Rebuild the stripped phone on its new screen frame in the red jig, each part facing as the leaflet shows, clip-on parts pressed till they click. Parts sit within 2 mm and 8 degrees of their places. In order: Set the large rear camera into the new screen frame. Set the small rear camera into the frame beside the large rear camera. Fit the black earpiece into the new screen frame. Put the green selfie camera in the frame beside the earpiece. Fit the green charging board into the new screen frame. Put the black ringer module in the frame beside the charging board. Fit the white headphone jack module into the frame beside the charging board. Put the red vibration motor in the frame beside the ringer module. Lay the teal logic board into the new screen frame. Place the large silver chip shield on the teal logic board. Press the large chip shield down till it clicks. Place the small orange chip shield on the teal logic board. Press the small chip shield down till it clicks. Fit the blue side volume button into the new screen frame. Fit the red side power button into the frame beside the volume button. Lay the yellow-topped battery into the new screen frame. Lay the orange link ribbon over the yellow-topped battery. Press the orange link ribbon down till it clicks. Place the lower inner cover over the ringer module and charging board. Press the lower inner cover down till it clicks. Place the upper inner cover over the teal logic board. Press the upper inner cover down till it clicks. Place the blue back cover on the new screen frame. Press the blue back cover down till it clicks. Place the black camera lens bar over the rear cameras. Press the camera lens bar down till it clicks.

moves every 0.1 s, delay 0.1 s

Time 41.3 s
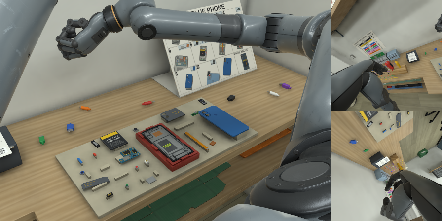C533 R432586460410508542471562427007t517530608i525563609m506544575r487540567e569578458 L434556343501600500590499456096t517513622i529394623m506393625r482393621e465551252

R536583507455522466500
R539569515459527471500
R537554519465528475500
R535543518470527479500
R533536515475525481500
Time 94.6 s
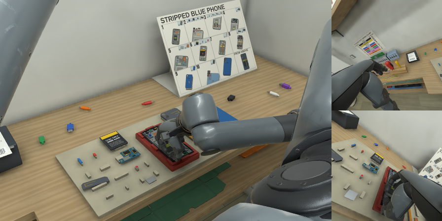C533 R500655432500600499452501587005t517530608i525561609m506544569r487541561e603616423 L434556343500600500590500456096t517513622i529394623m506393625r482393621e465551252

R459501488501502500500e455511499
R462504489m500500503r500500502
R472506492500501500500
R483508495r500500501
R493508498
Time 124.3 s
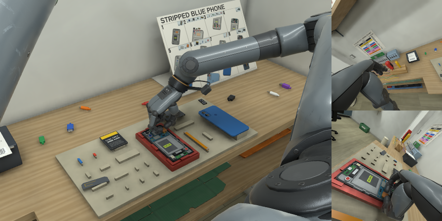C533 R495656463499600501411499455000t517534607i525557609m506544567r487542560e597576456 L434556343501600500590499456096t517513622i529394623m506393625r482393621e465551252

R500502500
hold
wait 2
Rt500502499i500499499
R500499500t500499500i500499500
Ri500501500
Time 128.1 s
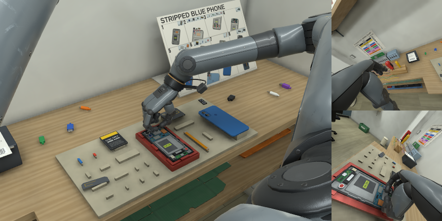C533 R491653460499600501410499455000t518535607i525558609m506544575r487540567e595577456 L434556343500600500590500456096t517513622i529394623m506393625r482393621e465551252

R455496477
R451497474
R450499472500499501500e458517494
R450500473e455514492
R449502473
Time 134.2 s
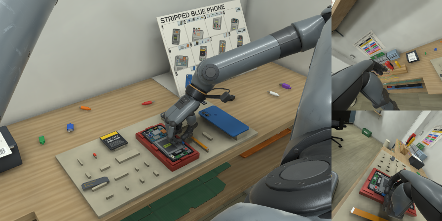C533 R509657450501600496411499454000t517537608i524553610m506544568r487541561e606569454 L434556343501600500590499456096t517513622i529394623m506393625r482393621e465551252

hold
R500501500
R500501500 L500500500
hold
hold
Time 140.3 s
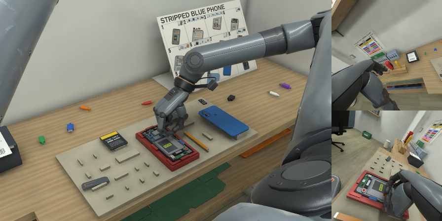C533 R504654454508599488411502454000t517538607i525554609m506544567r487541559e600574455 L434556343501600500590499456096t517513622i529394623m506393625r482393621e465551252

R503506501
R501504500
hold
hold
hold
R500501501
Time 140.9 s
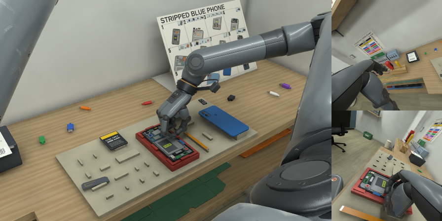C533 R505656455509599487411502454000t517538607i525554609m506544567r487541559e600575455 L434556343501600500590499456096t517513622i529394623m506393625r482393621e465551252

R500502501500501500500
R500503500
R500503500
R500501501501500501500
R499500502503500502500
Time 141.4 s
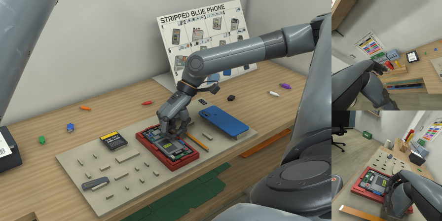C533 R505658455509599487411502454000t517538607i525554609m506544567r487541559e600576455 L434556343501600500590499456096t517513622i529394623m506393625r482393621e465551252

R500500501508500505500
R502500499511500508500
R502499498508500507500e509487500
R502500499504500504500
hold
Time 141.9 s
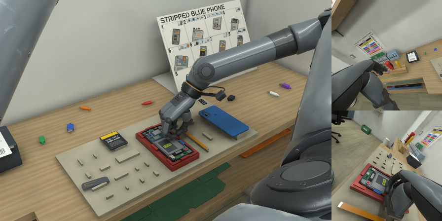C533 R505657455499600500411499455000t517538607i525554609m506544567r487541559e604572454 L434556343501600500590499456096t517513622i529394623m506393625r482393621e465551252

R500501500
R500501500
hold
hold
Rt501502499
Rt500501500i500499500
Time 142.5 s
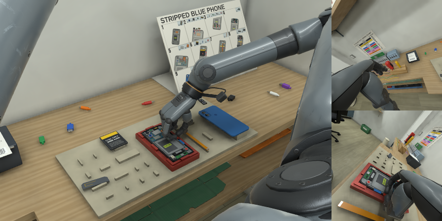C533 R505658455499600500411499455000t517538607i525554609m506544567r487541559e605571454 L434556343501600500590499456096t517513622i529394623m506393625r482393621e465551252

R500498500t500499500i500501500
R499495500i500502500
R494492500t500497500i500503500
R485490500t500493500i501507500m500500503r500499503
R473491500t500488501i501512500m500500505r500499505
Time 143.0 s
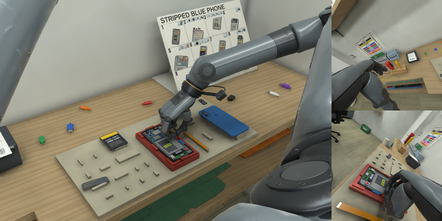C533 R504656455499600500411499455000t517537608i525556609m506544567r487541559e604570455 L434556343501600500590499456096t517513622i529394623m506393625r482393621e465551252

R463494499t500484500i501515500m500500506r500499505
R455496500t500485502i501517501r500500504
R451497500t500487504i501514504m500500503
R449499500t500491504
R450501499r500500501
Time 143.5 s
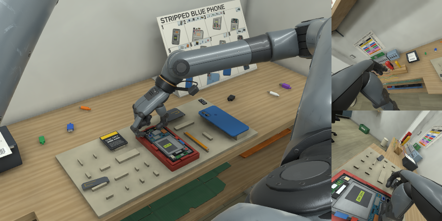C533 R483653456499600500411499455028t517516610i527578611m506544574r487540566e589582456 L434556343500600500590499456096t517513622i529394623m506393625r482393621e465551252

R455502499501500500500
R461503500
R471505500
R482507500
R492507500
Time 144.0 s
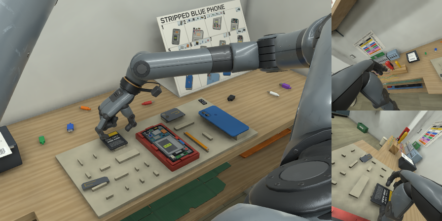C533 R460654455500600500411500454035t517511612i527581613m506544575r487540567e567590452 L433556343501600500590499456096t517513622i529394623m506393625r482393621e465551252

R499506500
hold
R500501500
hold
R500500500
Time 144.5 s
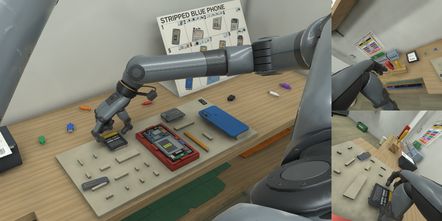C533 R458657456499600500411499455035t517511612i527581613m506544575r487540567e564591451 L434556343501600500590499456096t517513622i529394623m506393625r482393621e465551252

hold
R500504500
R500508500
R500507500
R500504500
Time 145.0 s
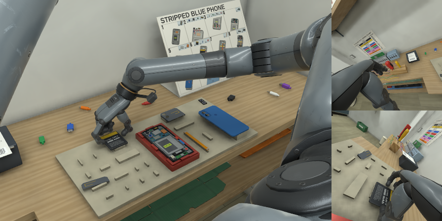C533 R458659456499600501411499455035t517511612i527581613m506544575r487540567e564592451 L434556343501600500590499456096t517513622i529394623m506393625r482393621e465551252

R500502500
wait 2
Rt501503496i500497496
Rt501505495i500495496
Rt500505496i499495497
Rt500501500i500499500
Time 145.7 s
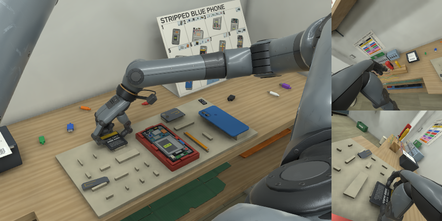C533 R458660456499600501411499455032t517513609i527579610m506544575r487540567e563592451 L434556343501600500590499456096t517513622i529394623m506393625r482393621e465551252

Rt500502501i500495500m500500499r500500499
Rt500504501i499493499m500500497r500500497
Rt500505500
R500499500m500500497r500500497
R501496500m500500497r500500497
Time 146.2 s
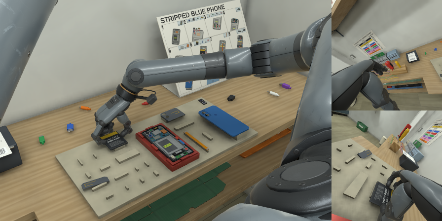C533 R458660456499600501411499455031t517513610i527579610m506544572r487540564e563592451 L434556343501600500590499456096t517513622i529394623m506393625r482393621e465551252

R504491499m500500497r500500497
R508487498m500500497r500500497
R519485496
R531486494m500500497r500501497e534487510
R541490493e541483510
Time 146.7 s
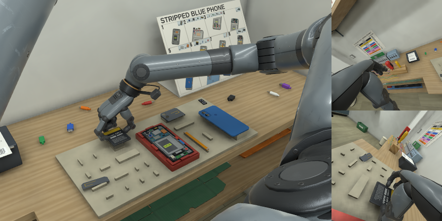C533 R462655455499600501411499455031t517513610i527579610m506544568r487540560e569590453 L433556343501600500590499456096t517513622i529394623m506393625r482393621e465551252

R546493492m500500497r500501498
R547496491
R546498491
R542501492t501506499m500501499r500501499
R537503493
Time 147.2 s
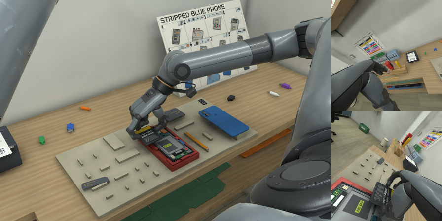C533 R487651450499600501411499455031t517513610i527579610m506544564r487541557e593579456 L434556343501600500590499456096t517513622i529394623m506393625r482393621e465551252

R527506495
R517508497
R508507498
R502505500
R500503500
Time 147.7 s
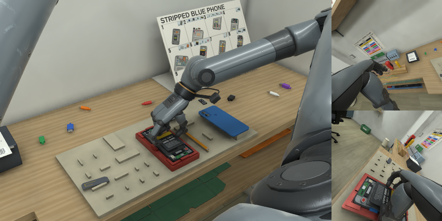C533 R500654448499600501411499455032t517513610i527579610m506545564r486542556e603572455 L434556343501600500590499456096t517513622i529394623m506393625r482393621e465551252

R500501500
hold
hold
R500501500
R500503500
R501504500
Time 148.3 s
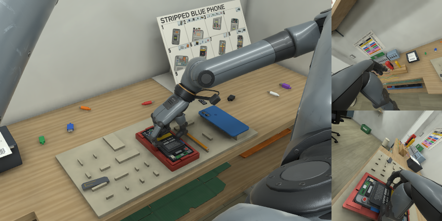C533 R500655448499600501411500454032t517513610i527579610m506545564r486542556e602573455 L434556343501600500590499456096t517513622i529394623m506393625r482393621e465551252

R500504500
R500502500
hold
hold
Rt501503499i500497499
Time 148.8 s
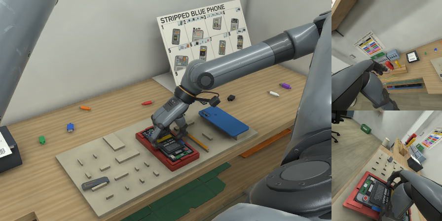C533 R500657448499600501411500455032t517513610i527579610m506545564r486542556e602574455 L434556343501600500590499456096t517513622i529394623m506393625r482393621e465551252

R500498500t500501500i500499500
R500494500t500499502i500501502
R500492500t500498502i500502503
R501495500t500498503i500503504m500500502r500499502
R501498500i500502502m500499505r500499505
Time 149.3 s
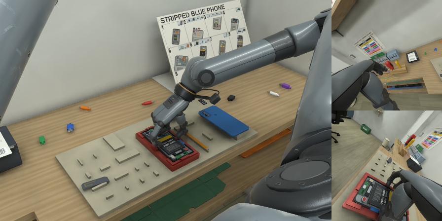C533 R500654448499600501411500454034t517512612i527580613m506545564r486542556e602573455 L434556343501600500590499456096t517513622i529394623m506393625r482393621e465551252

Rt500499501m500498507r500499505
Rm500499507r500499506
Rt500502496i500498496m500500507r500499506
R500497500t500508495i499492495m500501504
R500494501t500512496i499488496
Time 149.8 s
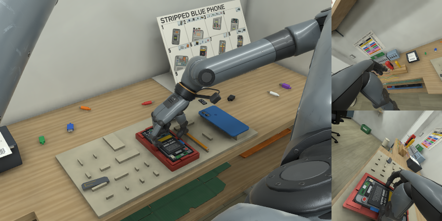C533 R500654448499600501411500454033t517512611i527580612m506543574r487540565e603572455 L434556343501600500590499456096t517513622i529394623m506393625r482393621e465551252

R503494504t500511498i499489498
R506495509t500509499i499490499
R510496515t500508499i499489499
R514498521i499495500
R517501525499500501500t500505500i499495500
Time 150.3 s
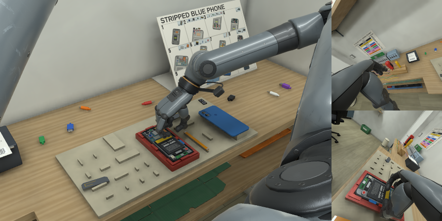C533 R503651453499600501411500454008t517528608i525562609m506544575r487540567e604568455 L434556343501600500590499456096t517513622i529394623m506393625r482393621e465551252

R518504527t500502500i500499500
R516507524t501497499i500496499m500500499r500500499
R513510519t500498500i500499500m500500501r500500501
R509511512t500503500m500500501r500500501
R504511506t500504500
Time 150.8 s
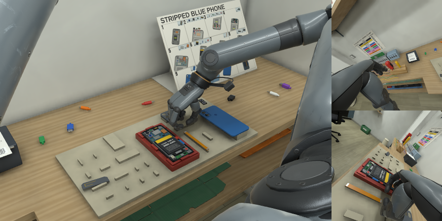C533 R512655465498600500411498455005t518529608i525558609m506544575r487540567e607567454 L434556343501600500590499456096t517513622i529394623m506393625r482393621e465551252

R501509502t500500499
R500506500t500501499i500497499m500500498r500500498
Rt500502500i500500501m500500499r500500499
Rt500501500i500499500
Rt500504499i500497498m500500498r500500498
R500500500t500501501i500501500m500500501r500500501
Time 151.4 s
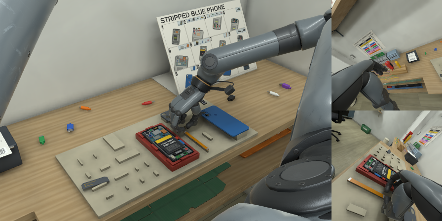C533 R512658466498600500411498455001t518533607i525558609m506544574r487540566e607570454 L434556343501600500590499456096t517513622i529394623m506393625r482393621e465551252

Rr500500501
R500503500
R500505500
R500505500
R500504500
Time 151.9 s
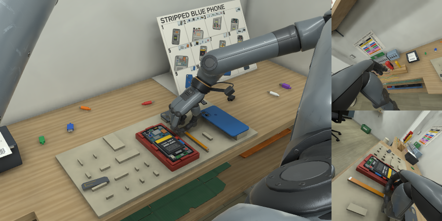C533 R512660466498600500411498455001t517534608i525559609m506544575r487540567e607571454 L434556343501600500590499456096t517513622i529394623m506393625r482393621e465551252

hold
hold
Rt500503499i500497500
Rt500505500i500495500
Rt500505500
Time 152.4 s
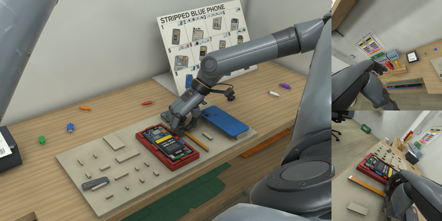C533 R512661466498600500411498455000t517535608i525557609m506544575r487540567e607572453 L434556343501600500590499456096t517513622i529394623m506393625r482393621e465551252

Rt500501500
Rt501501498i500498498m500500499r500500499
Rt501502497i500497497m500500497r500500497
Rt501504498i500496498
R500498500i500497499m500500497r500500497
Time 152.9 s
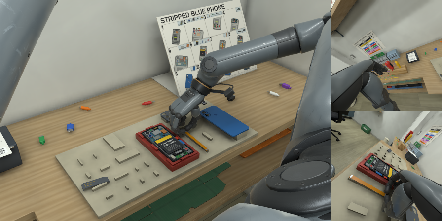C533 R512661466498600500411498455000t517536607i525555609m506544573r487540565e607572453 L434556343501600500590499456096t517513622i529394623m506393625r482393621e465551252

R500495499m500500497r500500497
R498491498t500504498m500500497r500500497
R494487497
R485485493500499500500m500500497r500501498
R476486489500498500500e488499505
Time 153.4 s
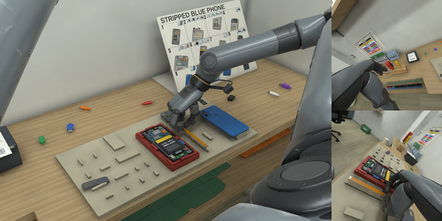C533 R510656465498600500411498455000t517536608i525555609m506544569r487540561e607569454 L434556343501600500590499456096t517513622i529394623m506393625r482393621e465551252

R470490486e483507505
R471496487500499500500
R477502489
R485505493500499500500
R494506496
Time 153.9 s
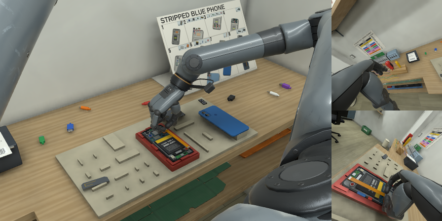C533 R496654459498600500412499452000t517536608i525555609m506544567r487541559e599574456 L433556343501600500590499456096t517513622i529394623m506393625r482393621e465551252

R499505498
hold
R500501500
hold
hold
R500500500499501501500
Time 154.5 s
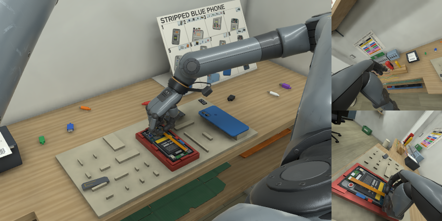C533 R495655458498600500412499452000t517536608i525555609m506544567r487541559e597577456 L434556343501600500590499456096t517513622i529394623m506393625r482393621e465551252

R500501500497502501500
R500502500
R500502500
R500503500
R500504500
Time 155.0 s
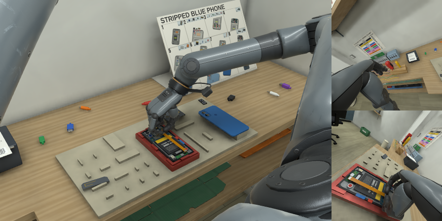C533 R495656458497600497412496453000t517536608i525555609m506544567r487541559e597577455 L434556343501600500590499456096t517513622i529394623m506393625r482393621e465551252

hold
hold
hold
Rt501502499i500498499
R500499500t499500500i500499500
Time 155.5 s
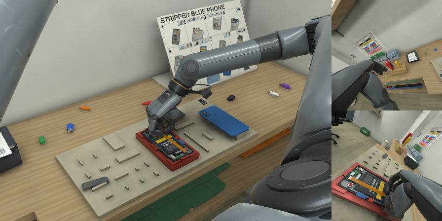C533 R495657458497600497412496453000t517536608i525555609m506544567r487541559e597578455 L434556343501600500590499456096t517513622i529394623m506393625r482393621e465551252

Rt500499500i500501500
R500499500t500498500i500502500
R500497500t500497500i500504500
R500495500t500497500i500505500m500500504r500499503
R501496499m500500506r500499505
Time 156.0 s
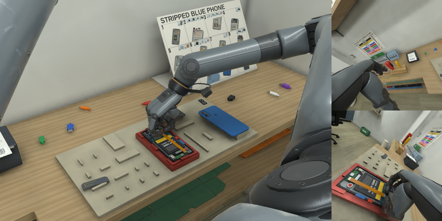C533 R495656458497600497412497453001t517534608i525558609m506544567r487541560e597578455 L434556343501600500590499456096t517513622i529394623m506393625r482393621e465551252

Rm500500506r500499505
R500500500r500500504
Rm500500502
R500500499t501504500i500497500
R503499496502500499500t500505500i499494500m500500501r500500501
